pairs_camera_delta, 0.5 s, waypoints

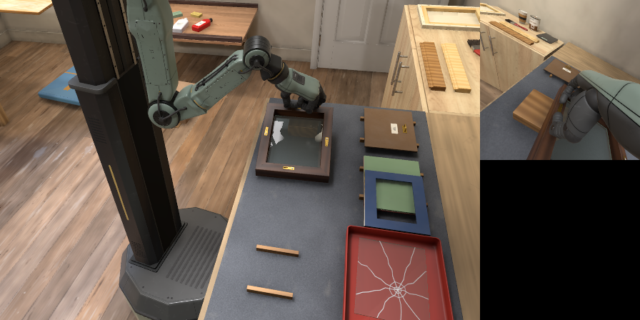R 193 -157 1262, 11 58 81, 98 6 -17, 14, tips 23 33 130, 24 77 131, 8 54 76, -13 51 67. Base. Camera 831, -4 -74 -67

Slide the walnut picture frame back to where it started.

position x=-19 y=+66 z=-54 rotation rx=-3.5 ry=-0.2 rz=+0.3 grip=-14 thumb thumb_x=+0 thumb_y=+12 thumb_z=-5 index index_x=+2 index_y=-14 index_z=-7 middle middle_x=+0 middle_y=-1 middle_z=+0 ring ring_x=+0 ring_y=+0 ring_z=+0 | base forward=+0 left=+0 turn_left=+0.0
